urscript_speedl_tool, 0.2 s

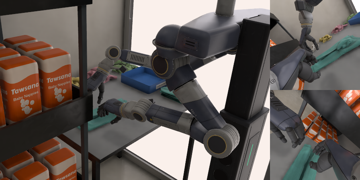R -143 656 1199, 0 100 0, -71 0 -71, 31, tips 15 24 124, 21 70 125, 4 70 125, -12 70 122, -28 73 110. L -70 679 1119, -33 88 33, 62 47 -62, 31, tips 15 -24 125, 21 -70 125, 4 -70 125, -12 -70 122, -27 -73 109. Base. Camera 1560, 2 44 90, 100 -6 0

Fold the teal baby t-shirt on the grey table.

speedl(in_tool([0.004, -0.013, -0.005, -0.01, 0.00, 0.00]), a=5) # right
rq_move(172) # right
set_thumb([0.000, 0.000, 0.000]) # right
set_index([0.000, 0.000, 0.000]) # right
set_middle([0.000, 0.000, 0.000]) # right
set_ring([0.000, 0.000, 0.000]) # right
set_little([0.000, 0.000, 0.000]) # right
speedl(in_tool([0.012, 0.001, -0.005, 0.00, -0.01, 0.01]), a=5) # left
rq_move(173) # left
set_thumb([0.000, 0.000, 0.000]) # left
set_index([0.000, 0.000, 0.000]) # left
set_middle([0.000, 0.000, 0.000]) # left
set_ring([0.000, 0.000, 0.000]) # left
set_little([0.000, 0.000, 0.000]) # left
set_base([0.022, 0.052, 0.00])
